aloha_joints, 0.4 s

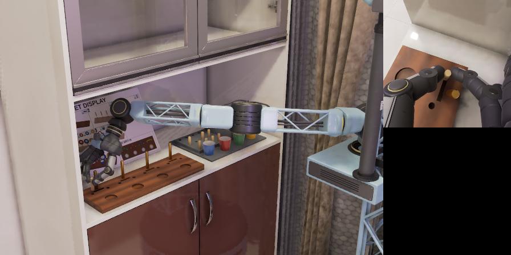R joints -65 81 -73 31 111 76 8, 613 907 80, -18 64 -74, 94 34 6, 6, tips 0 -15 176, 30 103 174, 0 14 178, -30 94 177. Torso joints 465. Camera -949 1700 970, 72 -58 -37, -63 -77 -1
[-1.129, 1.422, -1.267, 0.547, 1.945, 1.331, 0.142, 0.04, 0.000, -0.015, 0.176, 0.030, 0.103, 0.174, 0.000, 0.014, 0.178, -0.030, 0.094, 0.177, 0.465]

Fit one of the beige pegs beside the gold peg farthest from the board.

[-1.142, 1.425, -1.264, 0.547, 1.939, 1.318, 0.150, 0.00, 0.000, -0.006, 0.172, 0.030, 0.108, 0.170, 0.000, -0.001, 0.171, -0.030, 0.095, 0.176, 0.465]
